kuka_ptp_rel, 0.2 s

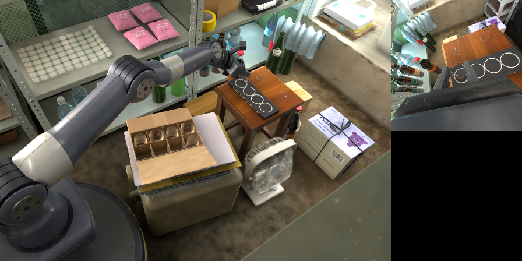R joints -9 83 20 -30 33 -141, 898 70 515, 75 -16 -65, -20 -98 1, 37. Torso joints 132. Base. Camera 149 -454 1298, 42 43 -80, 75 -65 5

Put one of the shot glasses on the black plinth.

PTP_REL {A1 0.03, A2 0.57, A3 -0.62, A4 0.06, A5 0.04, A6 -0.08}
GRIP(33.0)
